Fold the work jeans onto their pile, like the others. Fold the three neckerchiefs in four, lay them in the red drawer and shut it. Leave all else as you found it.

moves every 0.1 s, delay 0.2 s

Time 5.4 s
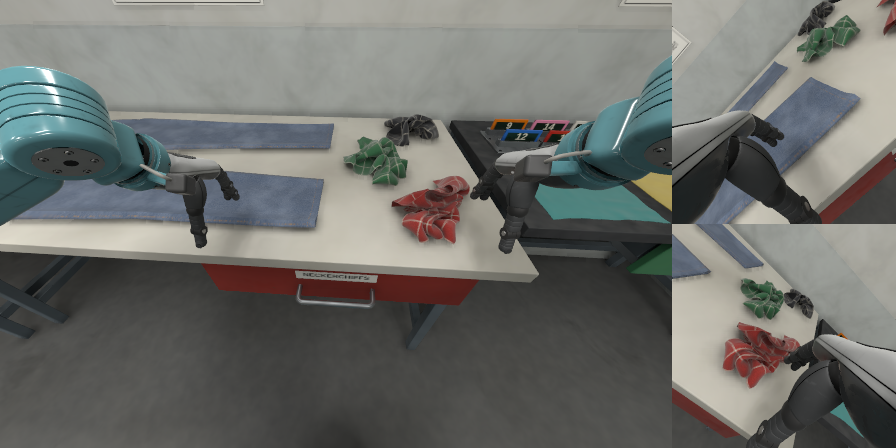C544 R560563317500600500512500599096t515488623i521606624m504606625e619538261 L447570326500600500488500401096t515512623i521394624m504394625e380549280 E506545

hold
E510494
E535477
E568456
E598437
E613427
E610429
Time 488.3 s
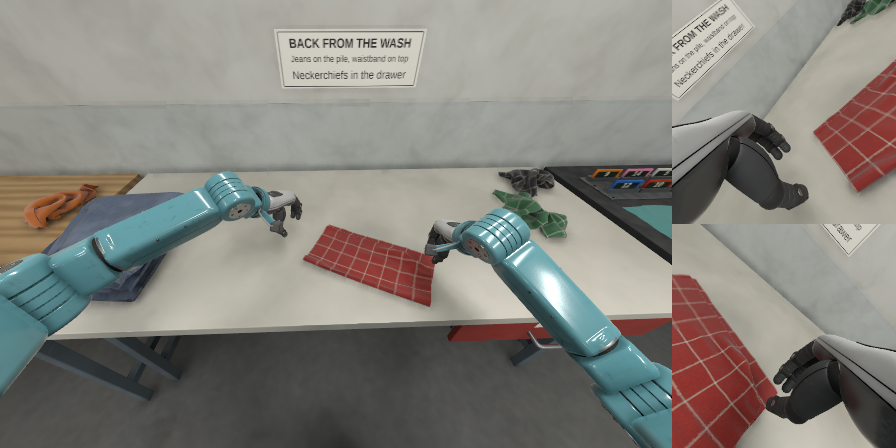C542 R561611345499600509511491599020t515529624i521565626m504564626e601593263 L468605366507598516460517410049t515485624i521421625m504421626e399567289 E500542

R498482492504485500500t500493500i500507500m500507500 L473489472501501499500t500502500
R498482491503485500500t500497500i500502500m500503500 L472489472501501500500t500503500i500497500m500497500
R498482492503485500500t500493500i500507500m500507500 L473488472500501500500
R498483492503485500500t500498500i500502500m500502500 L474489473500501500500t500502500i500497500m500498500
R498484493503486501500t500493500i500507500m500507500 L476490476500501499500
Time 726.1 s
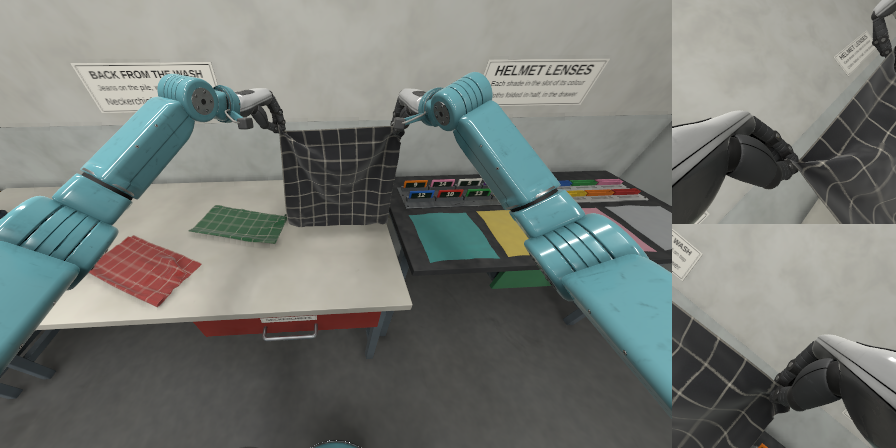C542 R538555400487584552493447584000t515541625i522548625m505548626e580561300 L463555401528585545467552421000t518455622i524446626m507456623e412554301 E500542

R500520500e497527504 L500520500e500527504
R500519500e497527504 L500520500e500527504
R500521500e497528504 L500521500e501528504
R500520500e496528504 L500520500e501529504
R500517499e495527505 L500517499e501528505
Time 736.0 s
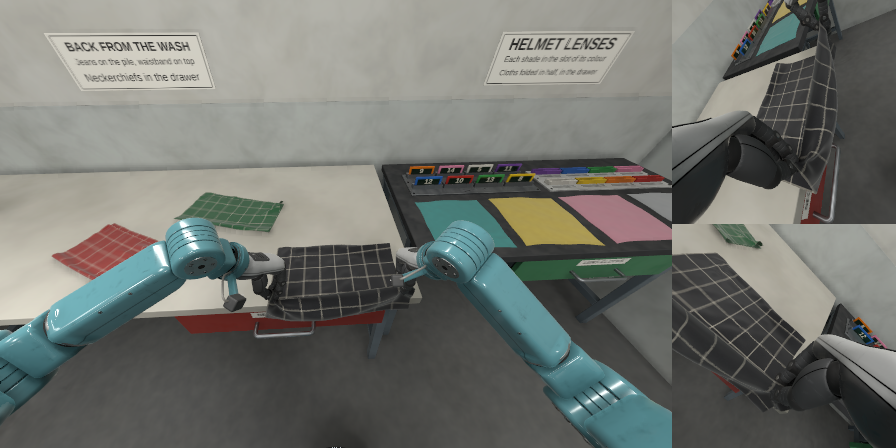C542 R538616325501599486492514599000t515542625i522549625m505548626e588599267 L463616322491599488438486423000t518455622i524446626m507456624e392584272 E500542

R498503523 L498503525500498500500
R498504524 L498504525500498500500
R498504524 L497504525501498500500
R499504524 L498505524501498500500
R499504524500501500500 L498504524500498501500
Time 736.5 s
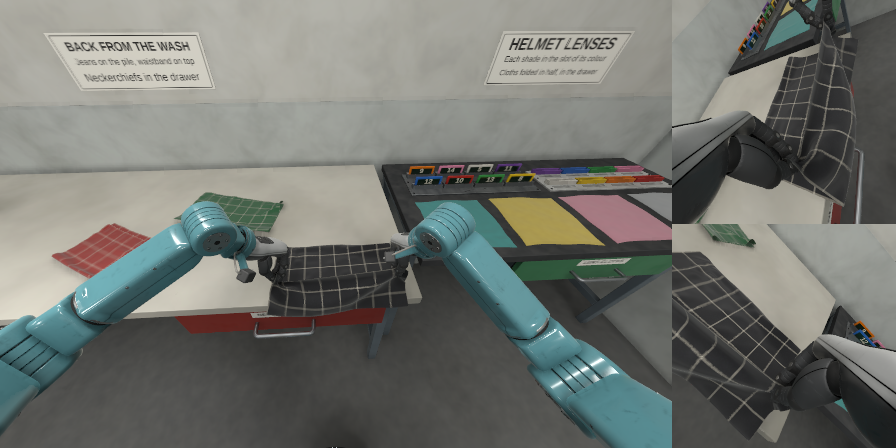C542 R537618339501599485492515599000t515542625i522549625m505548626e583596274 L462617335492599488441486420000t518454622i524446626m507456623e398583278 E500542

R498504523 L499504524
R499504524499500500500 L498504524499499501500
R499504524 L498504523500498501500
R499504524 L498504523500498501500
R498504523500500500500 L498505523500498500500
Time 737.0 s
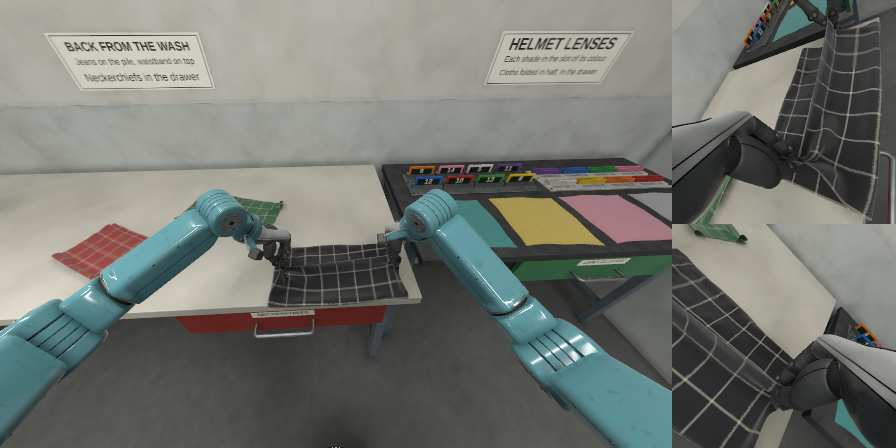C542 R536620350501599484492516598000t515542625i522549625m505548626e579593280 L462620347491599487443484419000t518453622i524445626m507456624e403582283 E500542

R499505522499500500500 L499505522500498500500
R499505519 L499505520
R499503515 L499503516500499501500
R499502511500500500500 L499502511
R500502506 L499501506
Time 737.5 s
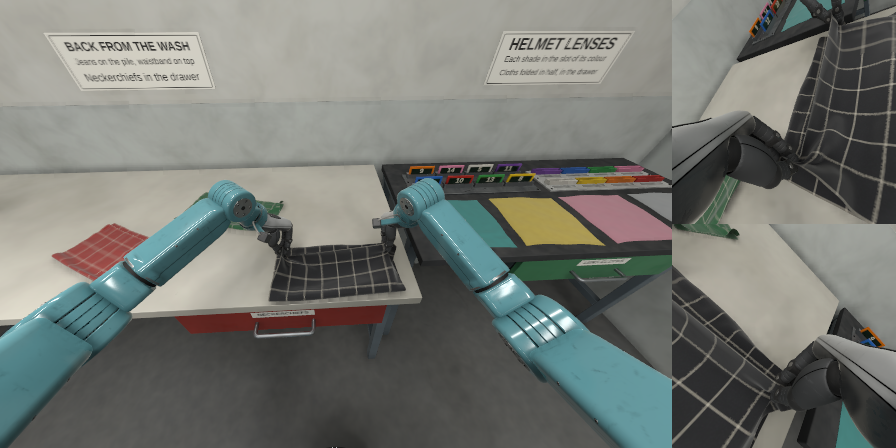C542 R536622362501598482492518598000t515542625i522549625m505548626e573588286 L461622358491599486446483417000t518454622i524446626m507456624e410580288 E500542

L500501502500500500500
hold
hold
hold
L499500500
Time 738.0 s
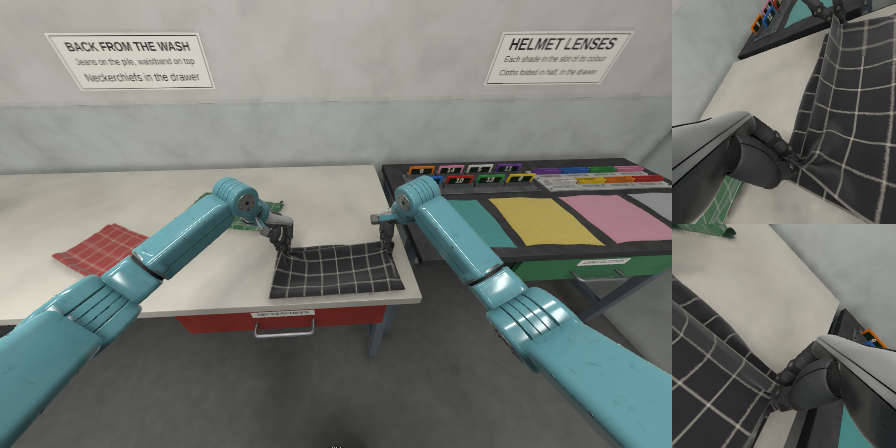C542 R535623365501598482492518598000t515542625i522549625m505548626e572587288 L461623361491598486447483417000t518455623i524446626m507456623e412580290 E500542

hold
hold
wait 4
L500500500
hold
hold
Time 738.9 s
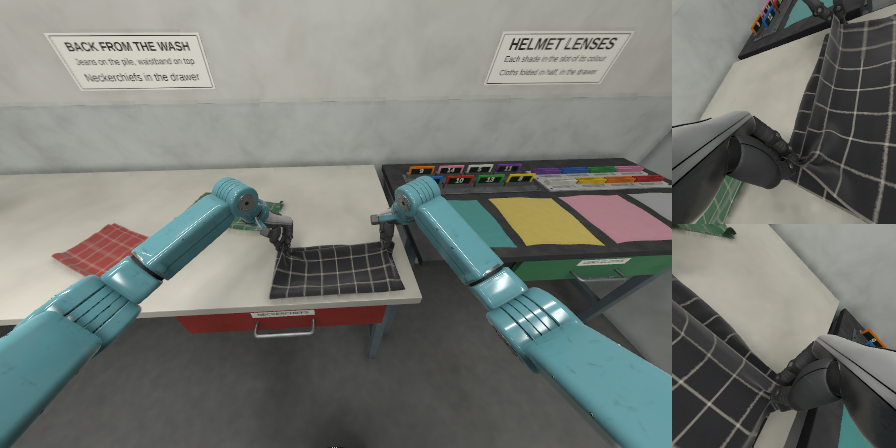C542 R536623365501598482492518598000t515542625i522549625m505548626e572587288 L461623361491599486447483417000t518455622i524446626m507456624e412579290 E500542

hold
hold
hold
hold
hold
hold
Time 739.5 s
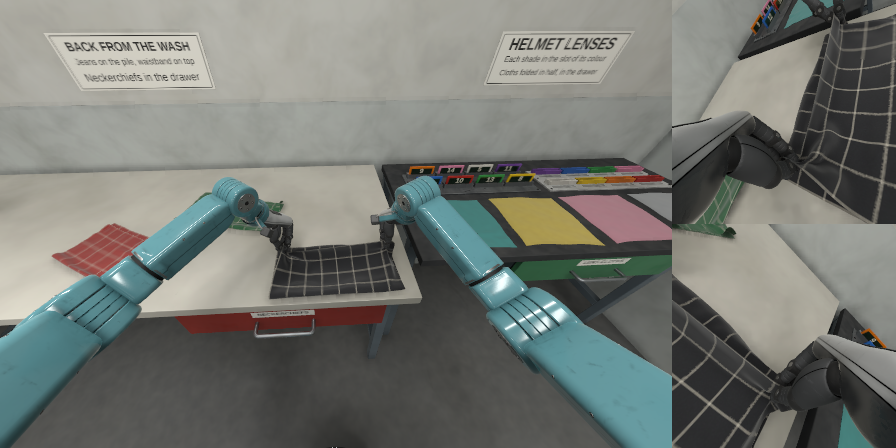C542 R536623365501598482492518598000t515542625i522549625m505548626e572587288 L461623361491599486447483417000t518454622i524446626m507456624e412579290 E500542

hold
hold
hold
hold
hold
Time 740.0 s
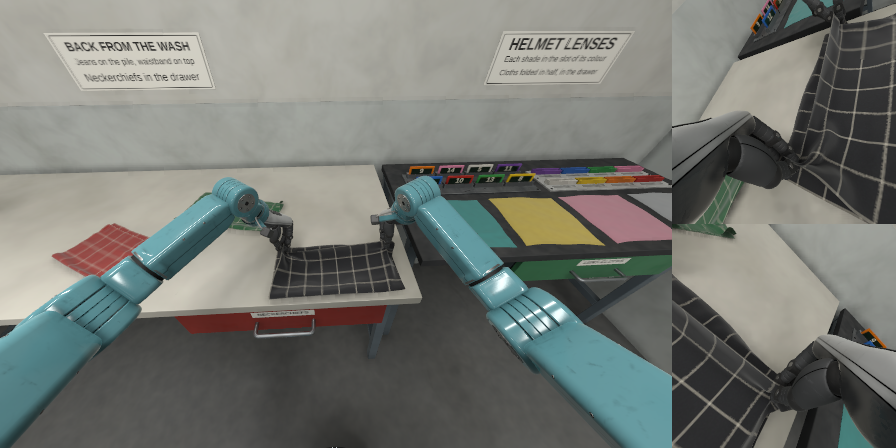C542 R536623365501598482492518598000t515542625i522549625m505548626e572587288 L461623361491599486447483417000t518454622i524446626m507456623e412579290 E500542

hold
hold
hold
hold
hold
